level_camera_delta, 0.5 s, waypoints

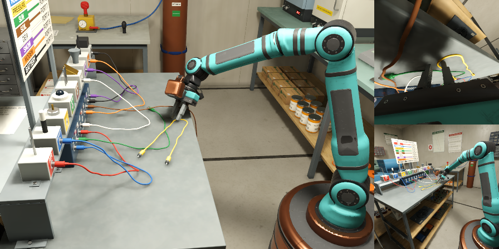R -21 705 1260, -39 77 -51, 79 0 -61, 24. Base. Camera 1521, 2 51 86, 100 -4 0

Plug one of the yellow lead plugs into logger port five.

R500455500500500500500 B500500500
